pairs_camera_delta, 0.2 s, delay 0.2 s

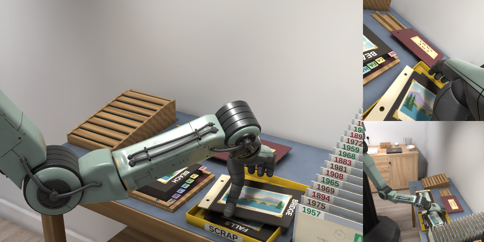R 135 160 1180, -1 90 44, 42 -40 81, 115, tips 19 -34 135, 28 146 135, 5 146 136, -16 147 132. Base. Camera 666, -2 -91 -41

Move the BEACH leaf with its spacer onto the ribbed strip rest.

position x=-26 y=-32 z=+2 rotation rx=+0.0 ry=+1.0 rz=+0.3 thumb thumb_x=+0 thumb_y=+0 thumb_z=+0 index index_x=+0 index_y=+0 index_z=+0 middle middle_x=+0 middle_y=+1 middle_z=+0 ring ring_x=+0 ring_y=+0 ring_z=+0 | base forward=+0 left=+0 turn_left=+0.0
